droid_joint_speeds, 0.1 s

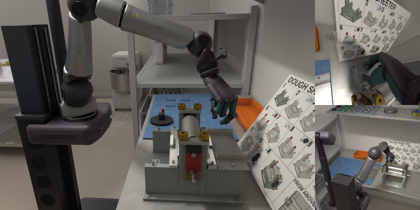R joints 48 31 48 90 -48 53 60, 581 -144 145, -11 14 -98, 72 -67 -17, 17, tips 15 31 125, 24 63 126, 7 63 125, -10 40 66, -21 39 60. Torso joints 575. Base. Camera 450 -843 439, -9 94 -34, 100 8 -2

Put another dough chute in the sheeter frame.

[-0.07, 0.01, 0.11, 0.25, -0.10, -0.34, -0.30, 0.82, 0.000, 0.000, 0.000, 0.000, 0.000, 0.000, 0.000, 0.000, 0.000, 0.000, 0.000, 0.000, 0.000, 0.000, 0.000, 0.000, 0.000, 0.000, 0.00]
